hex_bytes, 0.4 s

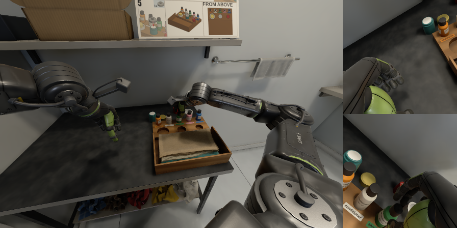R 42 350 503, -6 98 18, -32 -19 93, 33, tips 15 23 124, 24 71 126, 6 71 125, -10 40 65, -21 39 59. L -192 284 285, 14 99 -10, 32 -14 -94, 46, tips 15 -16 124, 21 -77 125, 4 -78 125, -13 -78 122, -28 -80 109. Base. Head -33 35. Camera 444, 0 58 81, 100 0 0

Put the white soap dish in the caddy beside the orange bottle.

80682D713800800800A8D8008008008008008008008008008017FF80F80080080080080080080080080084C800800800800800800800800800800800800800800800800800800800800
